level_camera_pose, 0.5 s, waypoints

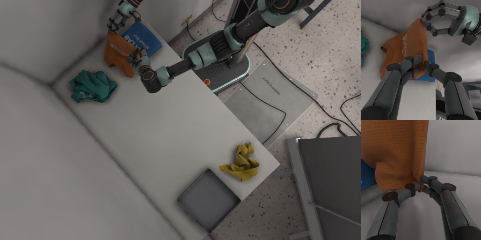R -310 1132 542, -66 41 -63, -28 -91 -31, 0, tips 0 -8 144, 12 6 147, -12 7 146. L -204 1130 425, -39 58 71, 62 -40 67, 0, tips 0 12 145, 12 -5 147, -12 -5 147. Base. Camera 1322, 0 99 10, 100 0 0
R423783386434541437472409469000t500500500i500500500m500500500 L449783356461558571562460567000t500500500i500500500m500500500 B500500500

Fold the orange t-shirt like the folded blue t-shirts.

R423783386434541437473409470000t500526484i500475486m500478488 L449783356460557572562460567000t500471483i500524486m500524487
